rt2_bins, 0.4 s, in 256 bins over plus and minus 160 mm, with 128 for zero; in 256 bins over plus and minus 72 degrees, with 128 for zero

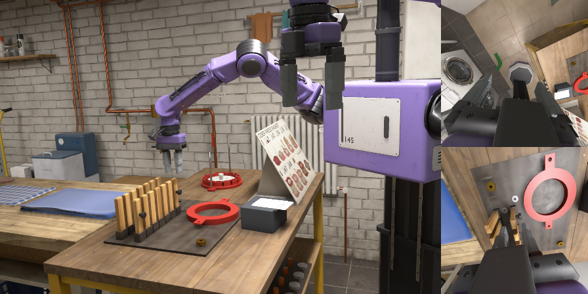R 478 -523 171, 0 1 -100, -60 80 0, 32. L 536 211 436, 0 0 -100, 0 -100 0, 94. Base. Camera 1017 713 494, -50 -85 -19, -85 52 -6

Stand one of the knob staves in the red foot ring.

0 129 127 105 128 128 128 169 128 128 128 128 128 128 0 128 128 128
